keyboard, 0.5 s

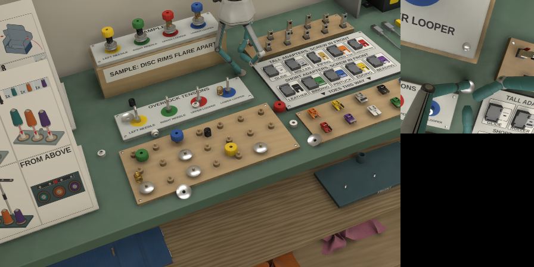R 32 727 960, 0 100 0, 99 0 10, 8, tips 0 0 199, 13 8 146, -14 8 146. Base. Camera 732, -6 70 71, 100 9 0

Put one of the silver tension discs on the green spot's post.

> a1 r26 thumb 0 1 1
